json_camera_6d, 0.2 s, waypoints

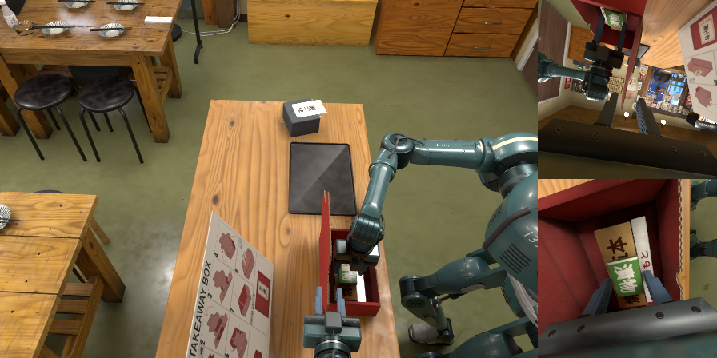R 221 251 1142, -4 63 77, 100 7 0, 56. L 132 252 903, 7 -59 81, -100 -5 5, 32. Base. Camera 1940, 0 -64 -77
{"right": {"position": [0.221, 0.251, 1.142], "rotation": [0.060, -0.771, 0.634, 0.997, 0.075, -0.003], "gripper": 0.056}, "left": {"position": [0.132, 0.252, 0.903], "rotation": [-0.011, 0.808, 0.589, -0.997, -0.052, 0.052], "gripper": 0.032}, "base": [0.000, 0.000, 0.000]}

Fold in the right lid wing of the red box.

{"right": {"position": [0.226, 0.208, 1.112], "rotation": [0.059, -0.769, 0.636, 0.997, 0.077, 0.000], "gripper": 0.056}, "left": {"position": [0.134, 0.252, 0.903], "rotation": [-0.012, 0.808, 0.589, -0.997, -0.053, 0.052], "gripper": 0.032}, "base": [0.000, 0.000, 0.000]}
